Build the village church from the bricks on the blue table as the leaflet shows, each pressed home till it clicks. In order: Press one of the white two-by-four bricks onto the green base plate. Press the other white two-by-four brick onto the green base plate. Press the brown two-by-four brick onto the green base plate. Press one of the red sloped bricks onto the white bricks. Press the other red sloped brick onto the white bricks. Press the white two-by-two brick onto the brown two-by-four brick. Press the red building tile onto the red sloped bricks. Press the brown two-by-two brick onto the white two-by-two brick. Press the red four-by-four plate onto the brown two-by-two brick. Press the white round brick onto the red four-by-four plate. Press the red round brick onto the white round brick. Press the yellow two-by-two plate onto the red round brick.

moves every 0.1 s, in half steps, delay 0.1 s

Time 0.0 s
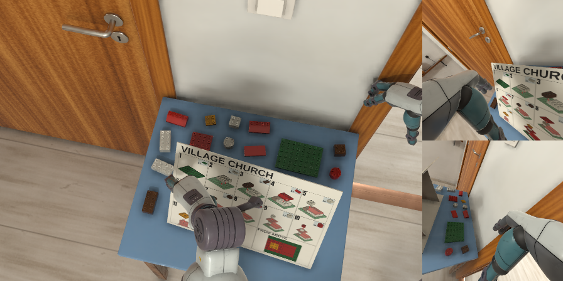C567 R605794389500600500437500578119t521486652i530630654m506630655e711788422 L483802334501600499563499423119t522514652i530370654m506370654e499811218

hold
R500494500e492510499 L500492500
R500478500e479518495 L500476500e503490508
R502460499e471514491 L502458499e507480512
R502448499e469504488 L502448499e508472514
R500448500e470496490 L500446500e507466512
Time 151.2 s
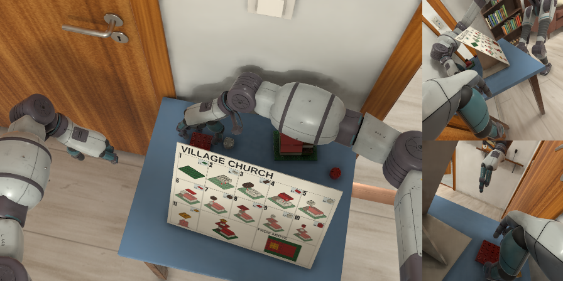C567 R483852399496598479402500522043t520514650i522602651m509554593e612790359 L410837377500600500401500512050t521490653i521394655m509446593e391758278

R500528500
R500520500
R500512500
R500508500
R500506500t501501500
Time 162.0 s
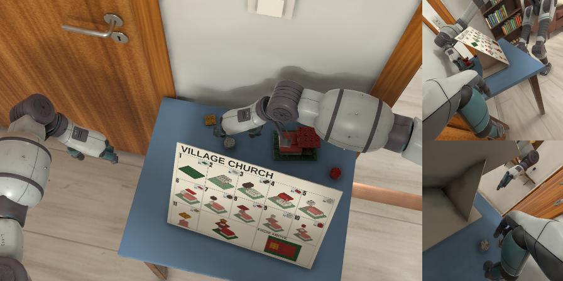C567 R507845399499599514401500490041t522516647i522601649m509554593e637783354 L410837377500600500401500512050t521490653i521394655m508446593e391758278

R473518500506474502500
R489510501
hold
R500500500502500501500
hold
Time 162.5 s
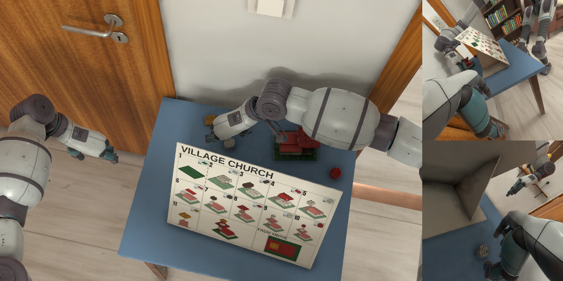C567 R503847399496599517402500478041t522516647i522601649m509554593e632785355 L410837377500600500401500512050t521490653i521394655m509446593e391758278

R500500500500500500500
hold
hold
hold
R502514501t501503494i501496494
R506528502t501505492i501495492
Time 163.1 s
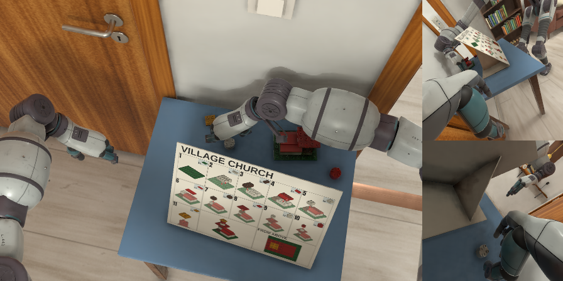C567 R503848399496598517402500478040t522517646i522599647m509554593e632786355 L410837377500600500401500512050t521490653i521394655m508446593e391758278

R506542502t501504492i501496492
R504544501t501504492i501496492e496510499
R500540500t501504493i501496494e496508499
R499528502t501502499i500499500e496510499
R501520498t501505500i501496499m500500498
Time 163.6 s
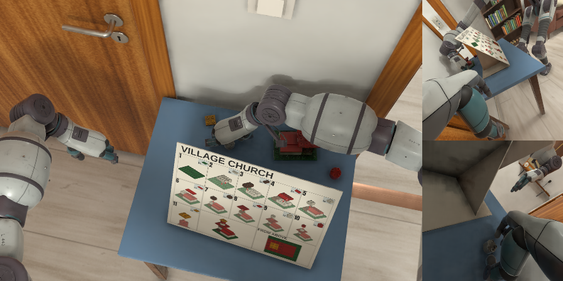C567 R504858400496599517402500478029t524524634i524592636m509554593e632789354 L410837377500600500401500512050t521490653i521394655m509446593e391758278

R500512500t500499500i500499499m500500501
Rt500499501i500500499m500500501
Rt500499498i500501499m500500501
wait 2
Ri500498500
Rt500503500i500495501
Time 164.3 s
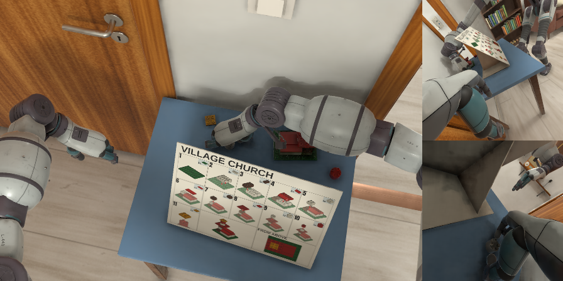C567 R504859400496599517402500478027t524525633i525591635m509554593e632790354 L410837377500600500401500512050t521490653i521394655m509446593e391758278

Rt500507500i501492501
Rt500510500i501490500
Rt500511500i501494500
Ri501495500
Rt501501498i501493497m500500498
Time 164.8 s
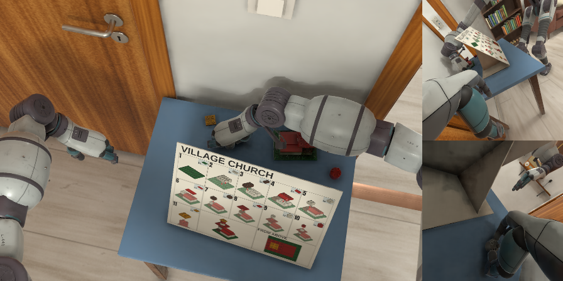C567 R504859400496598517402500478013t524534634i526582636m509554593e632790354 L410837377500600500401500512050t521490653i521394655m509446593e391758278

Rt502508494i503485492m500499496
Rt502515492i504480489
Rt502517493i503483491m500500496
Rt501519493i503479491m500500496
R500494500m500500496
